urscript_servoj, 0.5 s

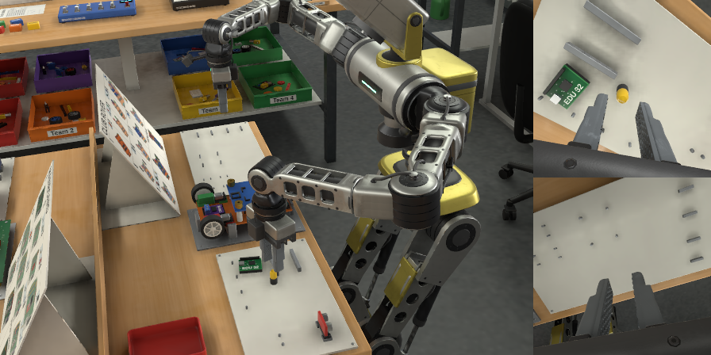R joints 125 74 -118 114 -79 92 49, 378 -342 151, 0 0 -100, -19 -98 0, 23. L joints 89 53 -94 104 -91 85 -113, 440 233 61, 0 0 -100, -26 97 0, 32. Torso joints 400. Base. Camera 769 1293 948, -25 -81 -53, -95 32 -5
servoj([2.1794, 1.2856, -2.0561, 1.9842, -1.3848, 1.5994, 0.8470]) # right
rq_move(202) # right
servoj([1.5580, 0.9177, -1.6472, 1.8187, -1.5960, 1.4867, -1.9744]) # left
rq_move(181) # left
set_torso([0.400])
set_base([0.000, 0.000, 0.0000])

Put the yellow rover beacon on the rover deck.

servoj([2.1795, 1.2848, -2.0562, 1.9840, -1.3849, 1.5995, 0.8472]) # right
servoj([1.5464, 0.9157, -1.6552, 1.8167, -1.6126, 1.4772, -1.9710]) # left
set_base([0.000, 0.000, -0.0006])
